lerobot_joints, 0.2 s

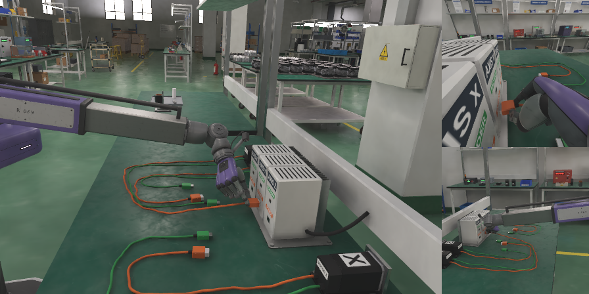R joints -22 81 274 -54 -72 140, 874 161 50, 63 -4 -77, -3 -100 4, 0, tips 14 42 120, 14 71 123, 7 33 71, -7 29 65, -17 31 57. Torso joints 611. Base. Camera 996 -692 499, -23 92 -32, 97 25 4
{"j1.pos": -22.1, "j2.pos": 80.9, "j3.pos": 273.9, "j4.pos": -54.3, "j5.pos": -72.2, "j6.pos": 140.1, "grip.pos": 0, "thumb_x.pos": 13.6, "thumb_y.pos": 41.8, "thumb_z.pos": 119.8, "index_x.pos": 14.4, "index_y.pos": 71.4, "index_z.pos": 123.0, "middle_x.pos": 6.8, "middle_y.pos": 32.6, "middle_z.pos": 70.5, "ring_x.pos": -7.4, "ring_y.pos": 29.0, "ring_z.pos": 64.6, "little_x.pos": -16.8, "little_y.pos": 30.8, "little_z.pos": 57.3, "t1.pos": 611.1, "forward.pos": 0.0, "left.pos": 0.0, "turn_left.pos": 0.0}

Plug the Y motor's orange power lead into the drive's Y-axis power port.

{"j1.pos": -22.4, "j2.pos": 80.8, "j3.pos": 282.9, "j4.pos": -54.1, "j5.pos": -71.4, "j6.pos": 140.0, "grip.pos": 0, "thumb_x.pos": 16.3, "thumb_y.pos": 47.0, "thumb_z.pos": 117.7, "index_x.pos": 16.8, "index_y.pos": 53.6, "index_z.pos": 119.9, "middle_x.pos": 6.8, "middle_y.pos": 32.6, "middle_z.pos": 69.5, "ring_x.pos": -7.7, "ring_y.pos": 29.2, "ring_z.pos": 63.3, "little_x.pos": -16.0, "little_y.pos": 30.8, "little_z.pos": 57.8, "t1.pos": 611.0, "forward.pos": 0.1, "left.pos": -0.1, "turn_left.pos": 0.0}
